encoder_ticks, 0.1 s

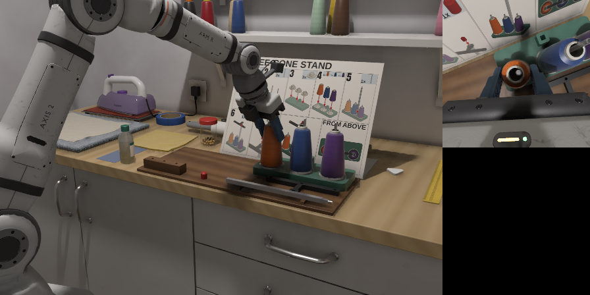R joints 34 24 91 0 36 1, 607 -364 113, 40 -27 -88, -56 -83 0, 45. Torso joints 414. Camera -449 -511 421, 92 24 -31, 25 -97 -1
2430,2322,3080,2044,2462,2055,45,414

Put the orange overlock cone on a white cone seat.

2430,2323,3080,2044,2461,2055,58,414
